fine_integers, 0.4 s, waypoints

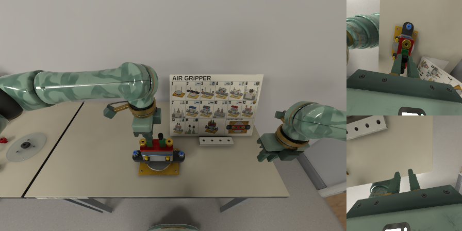R 338 -321 142, 0 0 -100, 1 -100 0, 23. L 387 80 211, 0 1 -100, 100 0 0, 16. Base. Head 0 48. Camera 131 0 593, 67 0 -74, 0 -100 0
33831,-32117,14203,31411,118,32,2253,38722,7984,21106,-22216,-22183,-81,1574,0,0,0,-6,8370

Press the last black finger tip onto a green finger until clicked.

33843,-32112,14195,31411,118,29,2253,38668,7974,21065,-22217,-22188,-67,3109,1,-3,-1,-6,8370
